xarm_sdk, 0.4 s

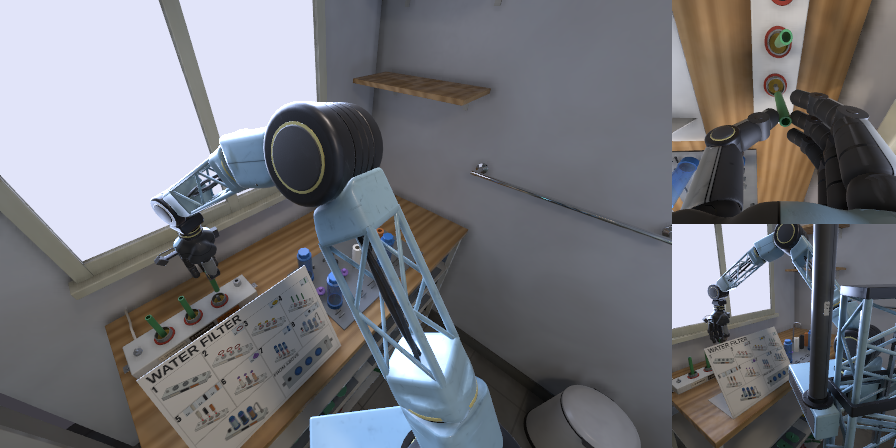R 583 544 1011, 10 9 -99, 74 66 14, 13, tips 0 -18 176, 30 16 177, 0 18 179, -30 16 178. Base. Camera 25 195 1637, 76 -8 -64, -10 -99 0
arm.set_servo_cartesian([582.7, 543.9, 1010.7, 172.2, -0.3, 131.4])
arm.set_gripper_position(74)
arm.move_thumb(0.0, -18.4, 176.0)
arm.move_index(30.3, 16.3, 177.4)
arm.move_middle(0.0, 18.1, 178.7)
arm.move_ring(-30.3, 16.2, 177.6)
base.move(0.0, 0.0, 0.0)

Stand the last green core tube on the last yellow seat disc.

arm.set_servo_cartesian([579.8, 546.2, 1008.1, 172.2, -0.5, 131.5])
arm.set_gripper_position(0)
arm.move_thumb(0.0, -15.5, 175.2)
arm.move_index(30.3, 15.9, 177.5)
arm.move_middle(0.0, 13.8, 177.5)
arm.move_ring(-30.3, 16.1, 177.7)
base.move(0.3, 0.0, 0.0)
